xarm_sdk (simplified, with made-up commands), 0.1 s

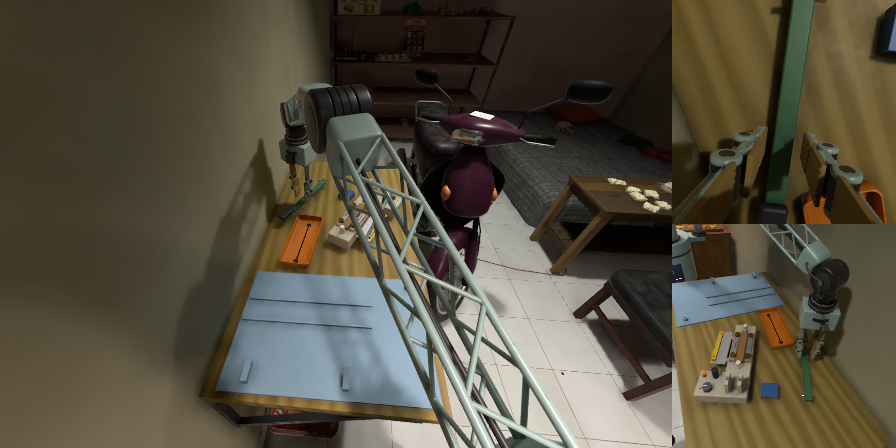R 1001 446 72, 0 0 -100, -42 -91 0, 42. Camera 63 217 760, 73 6 -68, 9 -100 0
arm.set_servo_cartesian([1000.7, 445.5, 71.6, 179.9, 0.2, -25.0])
arm.set_gripper_position(203)

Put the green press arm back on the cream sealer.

arm.set_servo_cartesian([1000.8, 445.5, 50.9, 180.0, 0.1, -25.0])
